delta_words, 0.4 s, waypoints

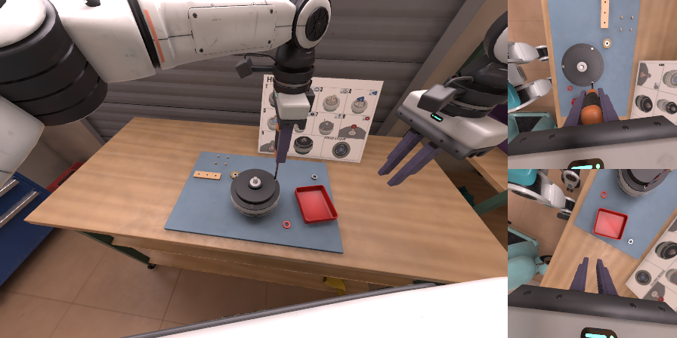R 311 299 241, -1 100 0, -22 0 98, 20. L 67 301 317, 0 100 1, -1 -1 100, 29. Base. Head -8 49. Camera 509, 0 75 66, 100 0 0

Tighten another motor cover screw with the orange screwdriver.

R left 1 down 1 L down 2 cw 54 tipleft 1 close 29 B500500500 E501500
